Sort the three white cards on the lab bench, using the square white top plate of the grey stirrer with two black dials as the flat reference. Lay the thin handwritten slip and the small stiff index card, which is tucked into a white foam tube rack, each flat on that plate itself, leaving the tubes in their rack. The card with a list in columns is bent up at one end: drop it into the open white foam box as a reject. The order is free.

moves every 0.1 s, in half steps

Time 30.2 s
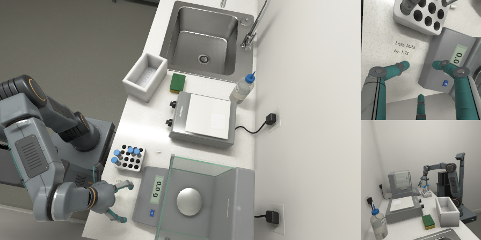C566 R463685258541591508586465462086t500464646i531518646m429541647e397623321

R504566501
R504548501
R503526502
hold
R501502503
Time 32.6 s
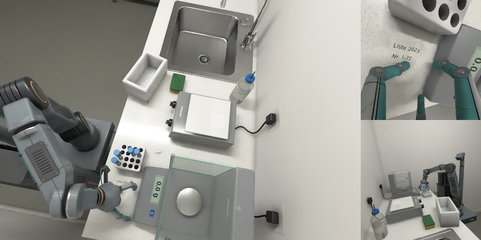C566 R465695258540591508586466462086t500465646i531518646m429541647e398624319

hold
hold
hold
R492502504t500498500
R483502508t500498499
R467502514t500498499
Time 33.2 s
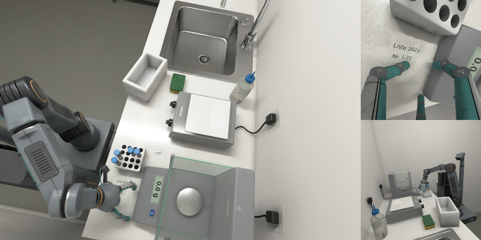C566 R464694258540591508586465462086t500465646i531518646m429541647e398624320

R452500521
R442500529
R439498534t500497501
R443498536t500498502
R447500537
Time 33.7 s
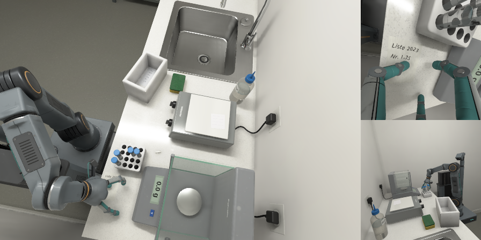C566 R453694264541591507585465462086t500464646i531518646m429541647e392622328

R457500532t500499502
R467500524
Rt500496501
Rt500495500
Rt500493500
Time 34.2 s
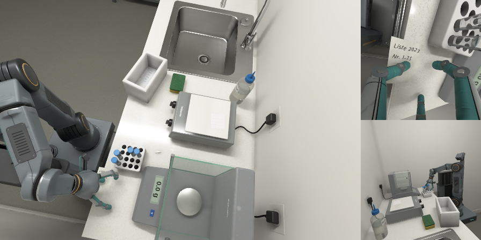C566 R446694268541591508585465462086t500466647i531518646m429541647e389622334

Rt500493499
Rt500493499
Rt500495500
Rt500498501
Rt500502502
R501494503497504501500t500504503
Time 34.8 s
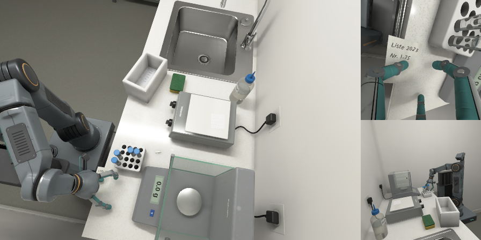C566 R446694268540591508586466462088t500462646i531518646m429541647e389622334

R499486502494508501500t500507502
R497482501488520500500t500507501
R494482501480534501500t500501499
R492486502474546502500t500497499
R491490503469552504500t500495499
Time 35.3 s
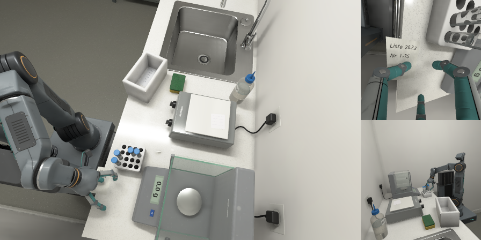C566 R445692268539592493579462451084t500467647i531518646m429541647e385622341

R487492501467554502500
R490492501467554502500
R486492500470552502500
R482494502471550500500
R472494506478538500500
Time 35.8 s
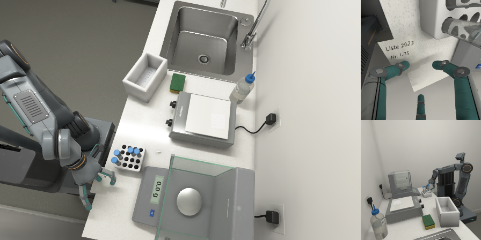C566 R442691266528587459558451435087t500464647i531518646m429541647e374625352

R464496507486524500500
R456500509
R453502510
R456510509
R464520507
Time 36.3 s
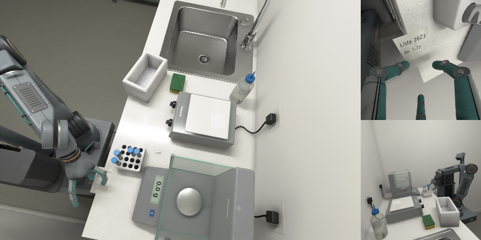C566 R433691268524584451551447432087t500464647i531518646m429541647e368627358

R478532505500500500500
R491540503
R506538499499500494500
R521530497496500488500
R531514496494500484500
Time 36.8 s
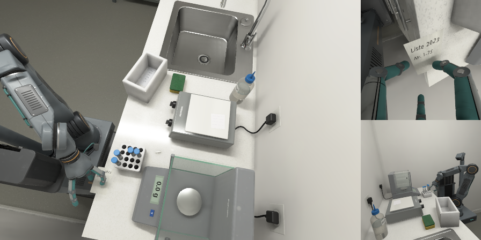C566 R431698268526583451550445433087t500464647i531518646m429541647e369627360

R535496497492500483500
R528478497494500487500
R518464498497500491500
R510460499
R503464502
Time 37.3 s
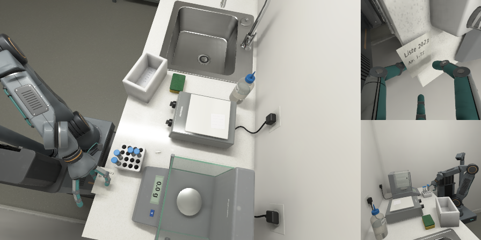C566 R436694267533579448544439435087t500464647i531518646m429541647e368628360

R502474501
hold
hold
hold
Rt500502500i498499500
Rt500511502i493496502
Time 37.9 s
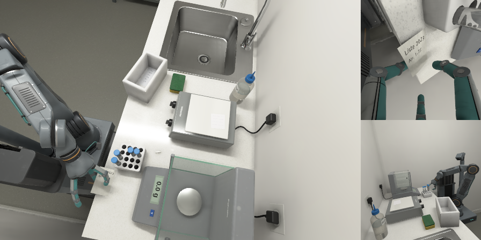C566 R436691267533579448544438435086t500465647i531518646m429541647e368628361

Rt500510503i493496502
Rt500512502i493496502
Rt500516499i492495501
Rt500518496i491495500
Rt500514496i489494498
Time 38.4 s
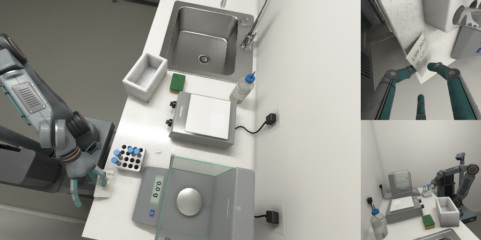C566 R436691267533579448544438435063t500487648i520511649m429541647e368628361

Ri488493497
Ri489493497
hold
hold
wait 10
R503486502
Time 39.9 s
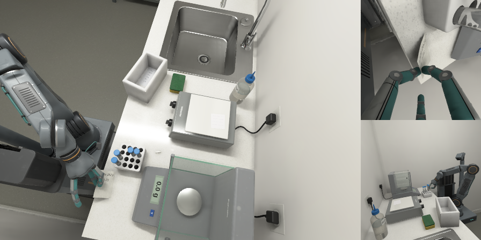C566 R436691267533579448544438435050t500493646i509505647m429541647e368628361

R506470502
R510448499
R513428499
R517406497
R521386497
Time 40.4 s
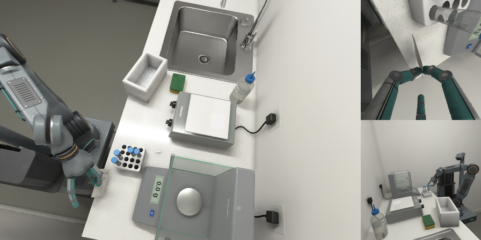C566 R438680267533579448544438435050t500493646i509505647m429541647e367628360

R531370504501498498500
R542362513499496497500
R561372535498490492500
R579392559497482486500
R596428583498476482500
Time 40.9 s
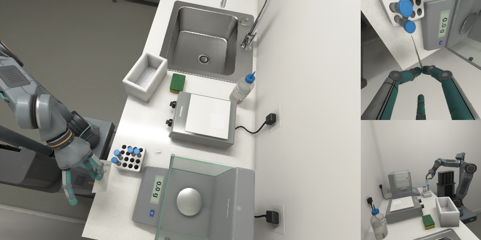C566 R448654271538577449545437437050t500493646i509505647m429541647e367626353

R605460598497472479500
R612486607495470478500
R614502611497468476500
R617508610497470479500
R619512607499472480500
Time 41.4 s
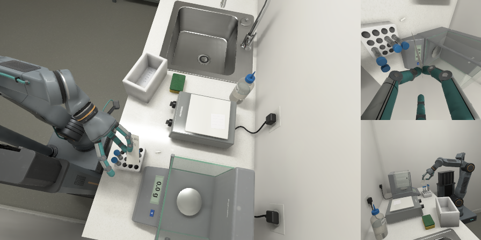C566 R471649292558569457547428448050t500493646i509505647m429541647e362626343

R624514603499476483500
R629514599500480486500
R633516592499486490500
R638516589500490493500
R639518584
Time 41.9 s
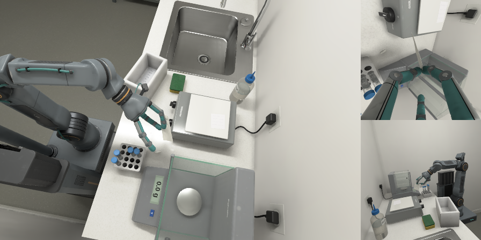C566 R497651313569563464546424454050t500493646i509505647m429541647e377623334

R641518581
R639518577
R634518574
R616524564
R592532553
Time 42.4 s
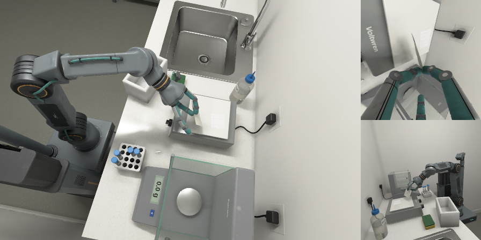C566 R525655328569563465546424455050t500493646i509505647m429541647e405623337

R552542534
R517548518
R493540507
R485528505
hold
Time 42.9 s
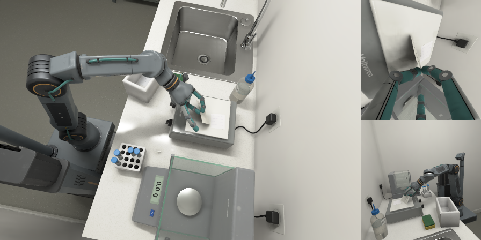C566 R531664333570562465546423455050t500493646i509505647m429541647e410625339

hold
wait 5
R498500499
hold
hold
hold
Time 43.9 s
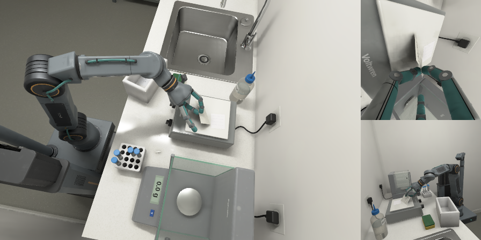C566 R530665333570562465546423455050t500493646i509505647m429541647e409624339

Rt500489501i507505500
Rt500489499
Rt500488500i507505499
Rt500488501i508505500
Rt500491501i508504500
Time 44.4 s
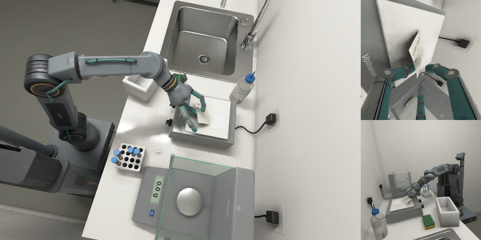C566 R530665333570562465546423455068t500477646i518511646m429541647e409624339

hold
Ri504502500
hold
hold
R487486508t500484500i517510500m519489503
R471472515500498500500t500477500i520512500m524486501
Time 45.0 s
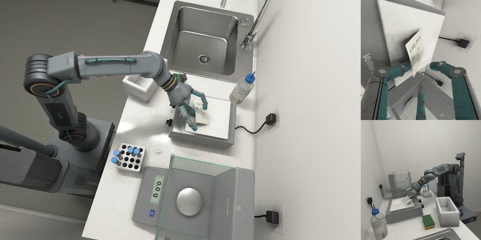C566 R529664333570562465546423455078t500465647i531518647m439535649e409624339

R453456524498494499500t500480500m523486499
R440446530500490500500
R428434536500482500500
R420428538500474500500
R421430536500470500500
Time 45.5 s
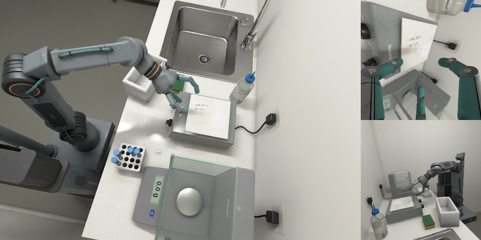C566 R516651340574562473550423461084t500450647i543525647m456525647e396622336

R429438532500468500500
R445452526500472500500
R458462520500478500500
R474478514
hold
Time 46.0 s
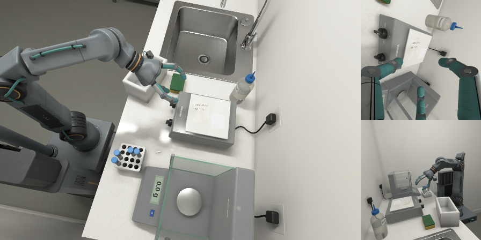C566 R506643345577562485556423470084t500450647i543525647m456525647e384622333

R498496503
hold
hold
hold
hold
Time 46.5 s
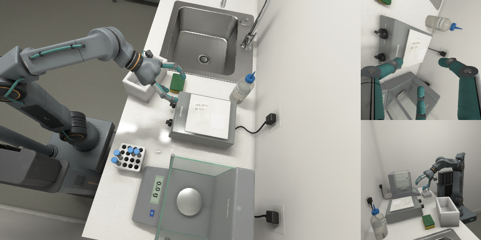C566 R505643345577562486556423470084t500450647i543525647m456525647e384622333

hold
R502500501
hold
hold
hold
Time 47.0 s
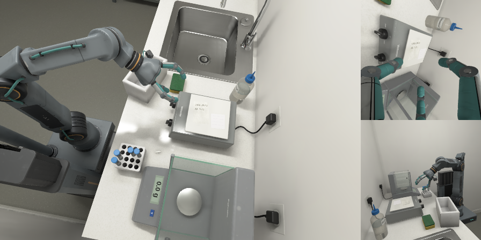C566 R506643345577562486556423470084t500450647i543525647m456525647e384622333

done
